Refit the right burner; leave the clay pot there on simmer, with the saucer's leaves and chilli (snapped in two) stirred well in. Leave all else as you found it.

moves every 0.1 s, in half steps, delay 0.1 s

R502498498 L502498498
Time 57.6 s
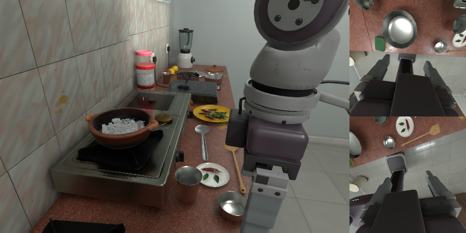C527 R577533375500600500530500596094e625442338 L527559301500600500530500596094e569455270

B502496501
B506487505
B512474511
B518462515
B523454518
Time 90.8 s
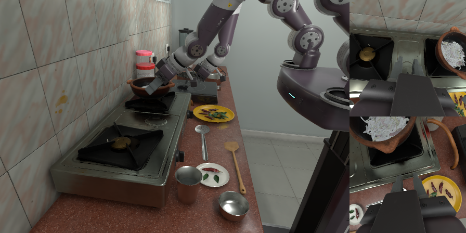C527 R522585491446583514526500597030e570469478 L479566432434572522531500595028e558472398

R545578438511488540500e419644474 L536492374499494504500e509486463
R531570450511492552500 L534492374498486502500
R517556462510494556500 L532492371498480500500
R512540473507496549500 L533490369500474500500
R511528481505498537500 L533490369500470500500
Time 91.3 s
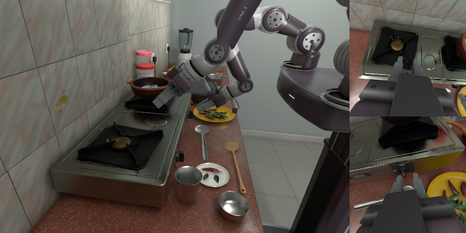C527 R532603477420558515518499598030e552506470 L489565400431571517524500597028e564464382

R508514489501498522500 L535490370498468500500
R505504495 L535490370498468500500
L535490370498466500500
L534490372498466500500
L529492391496470501500
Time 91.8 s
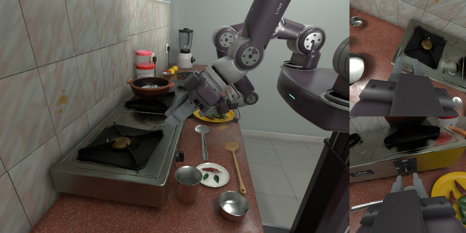C527 R533606474411542515517500599030e551522467 L499562362430571496494499600028e570459368

L522494414496476501500
L513494449498486500500
L507496479
hold
L500498500498498500500
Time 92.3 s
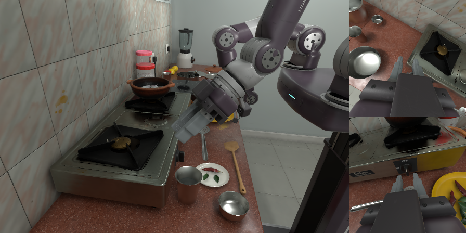C527 R533607474411542515517500599030e551522467 L503561347431571486480500598028e574458362

hold
hold
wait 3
L502496502
hold
L504498503
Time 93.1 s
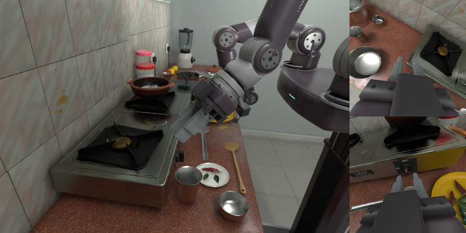C527 R533607474411542515517500599030e551522467 L503561347431571485480500598028e573458362

hold
hold
R480502501500502500500
R457508504
R455512506
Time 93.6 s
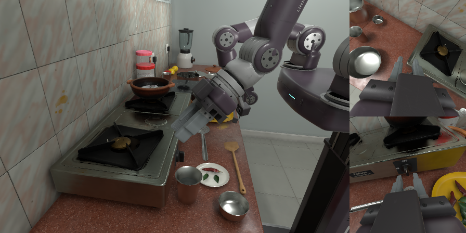C527 R532607474411542515517500599030e551522467 L503561348431571485480500598028e573458363

R465512507502500500496
R481506503
Re501500496 Le510506501
R502498500498500500496
hold
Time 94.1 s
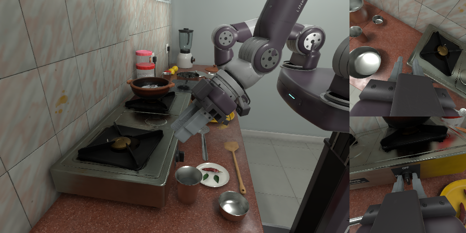C527 R523610475411542516517499598026e550521467 L503561348431571485480500598028e574458363

R502498500500500500496 L502498500
hold
R502500500500500500496
hold
R502500500500500500496
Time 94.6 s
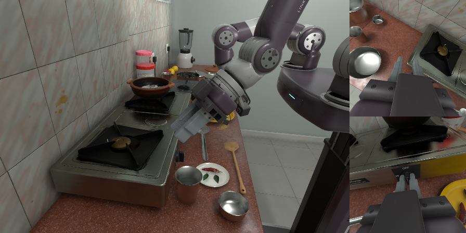C527 R523609475411542516517500598014e550521467 L503561348431571485480500598028e575458363

hold
R500498500500500500497
hold
hold
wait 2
R500500502510500499500
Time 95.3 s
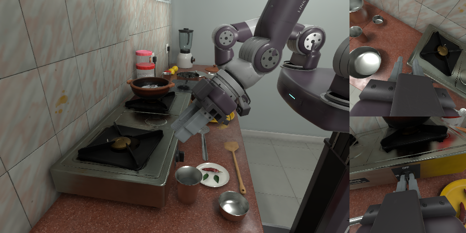C527 R524610475411542516517500598011e550521467 L503561348431571485480500598028e575458363

R500500502524498499500
R498500502544496500500
R498500502559494500500
R496500501571490500500
R495500503577484499500
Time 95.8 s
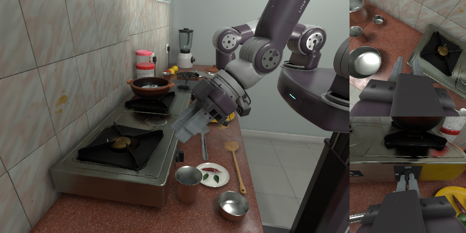C527 R524610475411536526516470594011e550524458 L503561347431571485479500598028e575459363

R495500503579480495505
R495498505578476493505
R495498505578474493500
R495498507578472493505
R495496507578470493500
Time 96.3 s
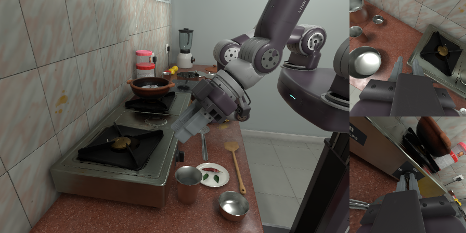C527 R523610475406519529499415552012e552535455 L503561347431571485480500598028e575459363

R495496507578470489505
R495496507579474487500
R497494508579478487500
R497494508579480487500
R495492507578482489500
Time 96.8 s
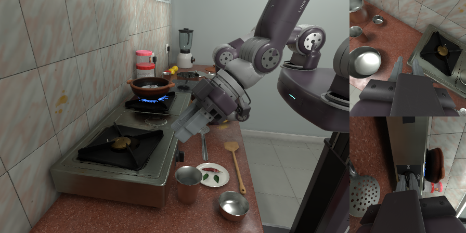C527 R523610475402513515485402489013e553539469 L503561348431571485480500598028e575458363

R495492507578484489500
R495492507578486489500
R495492505578488489500
R495492505576490489500
R495492505566494491505
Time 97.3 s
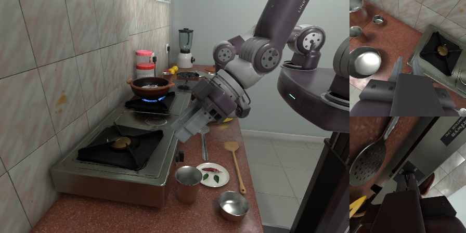C527 R523610475402518510482443420011e553537473 L503561348431571485480500598028e575458363

R495492503551496493500
R495492503537498497500
R495492503524500499500
R495492503512500502500
R495492503504500503519
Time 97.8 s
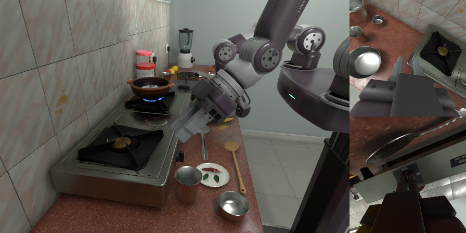C527 R523611475403520514483483403011e553535469 L503561348431571485480500598028e575458363

hold
R498494502
hold
hold
hold
R523494497
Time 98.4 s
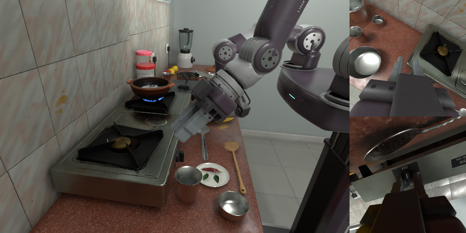C527 R523610475403519514483484403030e552535469 L503561348431571485480500598028e575458363

R543492494
R549492493e515510492 Le498500500
R543492494498500500500e526502489 Le500500500
R527492496486504498500e523484493 Le502500500
R512490500473506494500e513468496 Le504502501
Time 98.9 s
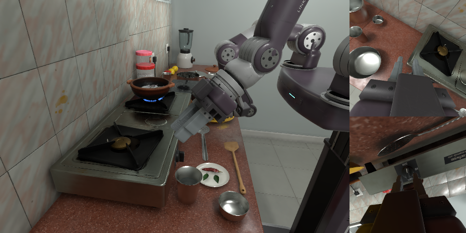C527 R530608474403520514483484403030e556536468 L503561348431571485480500598028e575458363

R504484501457510490500
R502480500445516486500
R502476500439520485500
R504474501437522485500
R506474501437526485500
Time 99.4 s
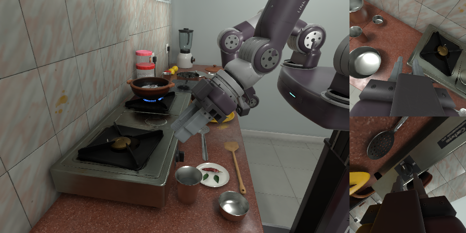C527 R533604474407534514469449420030e556522468 L503561348431571485480500598028e575459363

R506476499439528485500
R505480495440530483500
R505484491440532483500
R504490482442532482500
R506496475442532480500
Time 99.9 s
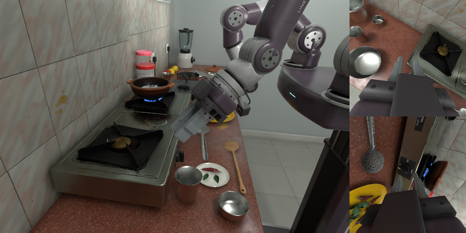C527 R533599473416552512447423465030e557503467 L503561348431571485480500598028e575459363

R506500469444534480500
R507502467446538478500
R507502467449540477500
R504502468449542477500
R506502469453544475500
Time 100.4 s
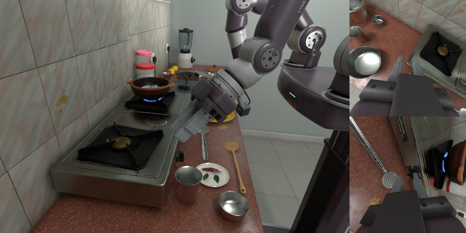C527 R535599465432573504431434531030e560489462 L503561348431571485480500598028e575459363

R507502467455546474500
R509502467459548472500
R509500467463550473500
R509500467466554471500
R507500467470556471500
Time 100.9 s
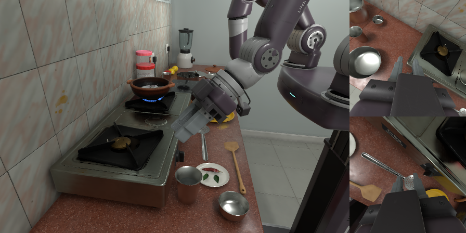C527 R536600456451587498446471579030e563480456 L503561348431571485480500598028e575459363

R506500469474556472500
R508500469478558471500
R508500469482560471500
R506500469484560471500
R506500473489550476500
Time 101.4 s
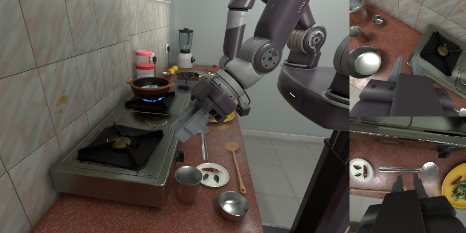C527 R538601447475597497493501600030e565476451 L503561348431571485480500598028e575459363

R505498478495542481500
R505498480496538483500
R505498466500536484500
R508498441503534480500
R507498410502518484500
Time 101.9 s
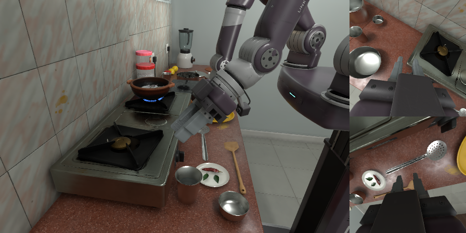C527 R539601440492600498534504594030e565477446 L503561348431571485480500598028e575459363

R504498385499494492500
R504502373498476498500
R502504371498470500500
R502526387498472500500
R500556411498478500500
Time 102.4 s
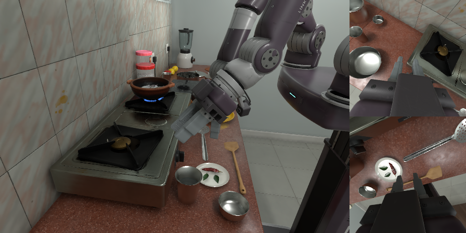C527 R539602410500600501529499596030e568482427 L503561347431571485479500598028e575459363

R502572444496486499500
R502570474
R501550494
R502522500
hold
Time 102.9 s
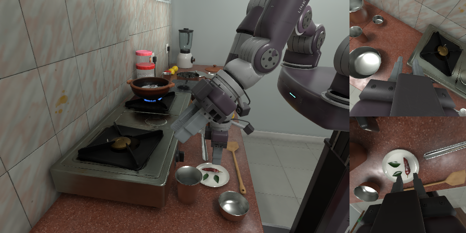C527 R539617397501600501518499598030e567499417 L503561347431571485480500598028e575459363

R502498500500500502500
R502498502
hold
hold
hold
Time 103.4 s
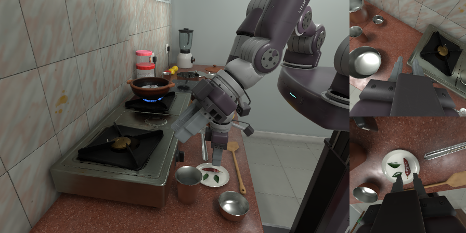C527 R539618397501600500518500598030e567499417 L503561347431571485480500598028e575459363

R504518503500500500497
R504534503
R502536502
R502528502
R502522502
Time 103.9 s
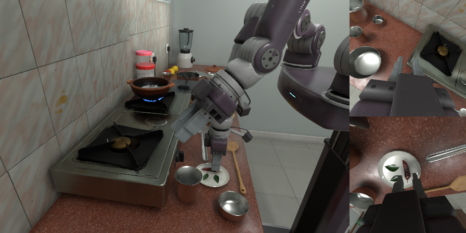C527 R539625397501600500518500598027e566504416 L503561347431571485480500598028e575459363

R502520502500500502497
R502512502
R504502501500498502497
hold
R502498502498500500497
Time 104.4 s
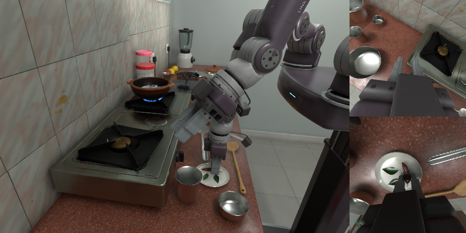C527 R539628397500600500518500598021e565508416 L503561347431571485480500598028e575459363

hold
R502498502500500500497
hold
R502498500500500500497
hold
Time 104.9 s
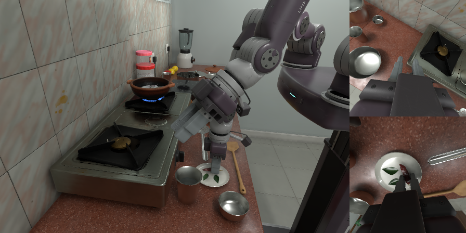C527 R539628397500600500517500598017e565508416 L503561348431571485480500598028e575459363

hold
R502482502
R504466503
R504462501
R504462501
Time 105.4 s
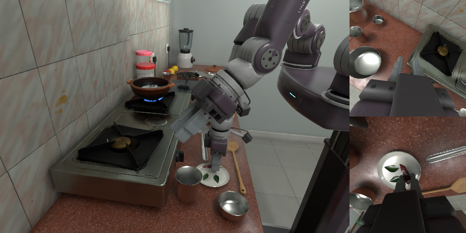C527 R539624397500600500518500598017e566505416 L503561347431571485480500598028e575459363

R502446502
R501426506 L501498508500502502500
R492410517500502500500 L497498538495514503500
R481404534498500502500 L492498572489526505500
R466412558490480503500 L487498603485538508500
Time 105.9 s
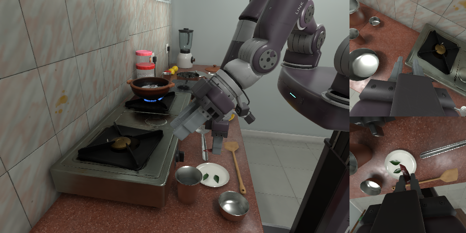C527 R538608398500600499518501598017e568490420 L502561350430570487484501599028e575459364

R451428578483458508500 L483500623484544510500
R441440587482446514500 L482500631484546512500
R439446590483444518500 L482500631484548512500
R437452592486444524500 L484500629484546514500
R436456594490444529500 L486498629484544514500
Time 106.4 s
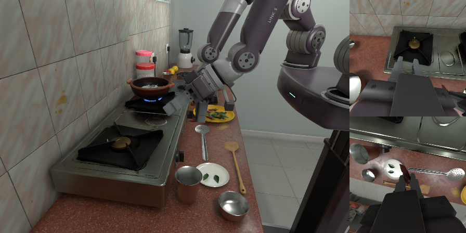C527 R523588420492598483476515596017e567475440 L496562384422562508524518595028e571462375

R436460596493444533500 L488498630486544516500
R434460596497444536500 L488500632486542516500
R436460594501444538500 L486500629488540516500
R437460590505446539500 L486498629488538516500
R439464588510446542500 L486500627487536518500
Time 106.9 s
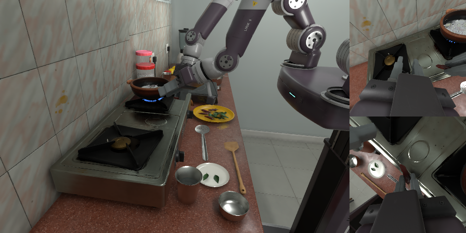C527 R505578446474592470429503570017e567472461 L491562418421554529552536577028e567468388

R441468587514448542500 L486500627487536518500
R441474587516450543500 L486498625489534519500
R442480585520452543500 L488498626489530521500
R444484583522452542500 L488498626491528521500
R444486583524454542500 L489498624491528521500
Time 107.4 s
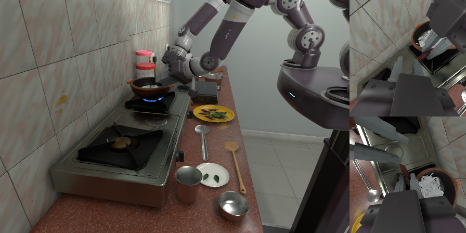C527 R489571470457583466411465528017e566476476 L487563452423545545564555554028e564478403

R444488583526454542500 L487498621491526521500
R447488577529456540500 L488498615491524521500
R457490565527464536500 L492498588494518515500
R464490552524472530500 L496496558496512512500
R470492540521476525500 L501496538499508508500
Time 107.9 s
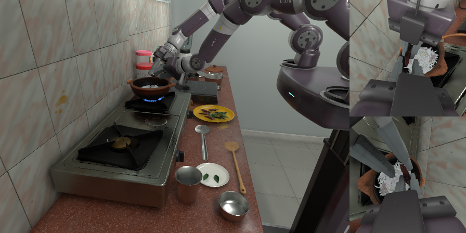C527 R476569489444575465423437487017e564487488 L483563479426537556563568537028e561490415

R477492533517480521500 L501496518499504504500
R486496524514486516500
R492496511507492509500e506554503 Le498502500
R498498500502498502500e500526502
Re498510500 Le498502500
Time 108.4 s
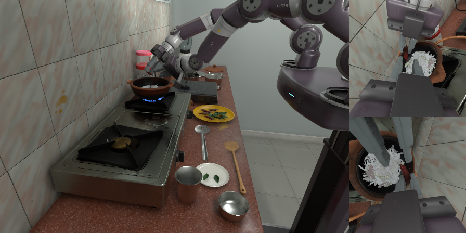C527 R470567498439571465438429466017e566504491 L482563485427535559562570534028e561493418

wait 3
R502498498
R503498496 L501498496
R503496494
hold
hold
